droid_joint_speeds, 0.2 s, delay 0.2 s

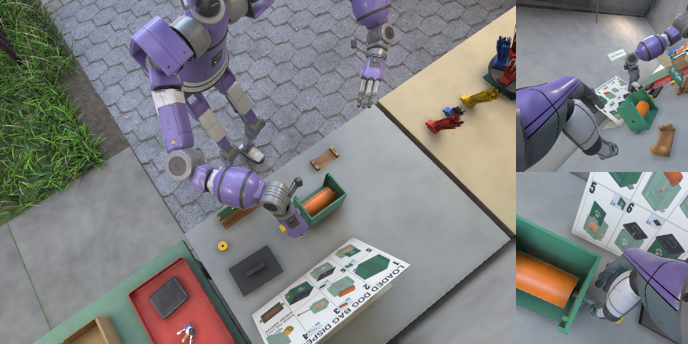R joints 76 39 -48 74 51 -76 44, 611 -257 912, -20 22 -95, 93 -28 -26, 29, tips 15 25 124, 24 68 126, 6 69 125, -10 40 66. L joints 128 58 -139 90 -147 -43 -129, 538 176 1031, 28 -61 -74, -31 67 -67, 63, tips 15 -7 124, 21 -86 126, 4 -86 125, -12 -86 122. Torso joints 465. Base. Camera 755 -492 2037, -29 24 -93, 76 65 -7

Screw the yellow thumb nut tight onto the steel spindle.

[0.21, 0.01, 0.07, 0.11, 0.05, -0.31, 0.08, 0.70, 0.000, 0.000, 0.000, 0.000, 0.000, 0.000, 0.000, 0.000, 0.000, 0.000, 0.000, 0.000, 0.00, 0.00, 0.00, 0.00, 0.00, 0.00, 0.00, 0.34, 0.000, 0.000, 0.000, 0.000, 0.000, 0.000, 0.000, 0.000, 0.000, 0.000, 0.000, 0.000, 0.000, 0.000, 0.000, 0.00]
